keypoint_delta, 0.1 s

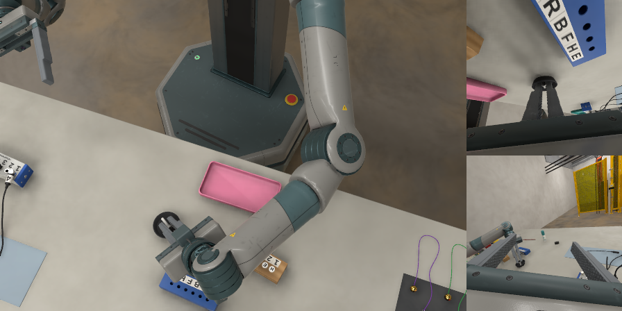R -434 873 540, 29 7 -96, -89 39 -24, 128. L -158 1078 333, -44 72 54, -77 0 -63, 11. Camera 1102, -2 91 42, 100 2 0

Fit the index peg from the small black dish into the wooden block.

R500500500500500500500500500 L500480503503503497496505491
